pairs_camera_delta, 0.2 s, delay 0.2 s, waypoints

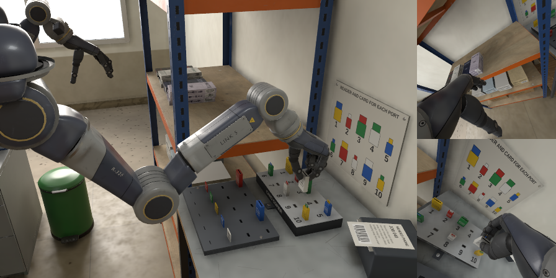R 231 84 862, 3 89 45, 97 -14 22, 6, tips 15 36 124, 23 58 125, 6 57 125, -10 41 57, -22 41 52. L -371 -197 1143, 2 90 44, -85 24 -46, 96, tips 15 12 123, 21 -106 124, 4 -106 125, -13 -107 122, -28 -104 102. Base. Camera 583, -2 -90 -44

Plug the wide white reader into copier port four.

R: position x=+37 y=-7 z=+24 rotation rx=+0.0 ry=-0.3 rz=+0.7 grip=-6 thumb thumb_x=+1 thumb_y=+15 thumb_z=-5 index index_x=-1 index_y=-7 index_z=-3 middle middle_x=+0 middle_y=-8 middle_z=-4 ring ring_x=+0 ring_y=+1 ring_z=-1 little little_x=+0 little_y=+0 little_z=+0 | L: position x=+0 y=+0 z=+0 rotation rx=+0.0 ry=+0.0 rz=+0.0 | base forward=+0 left=+0 turn_left=+0.0
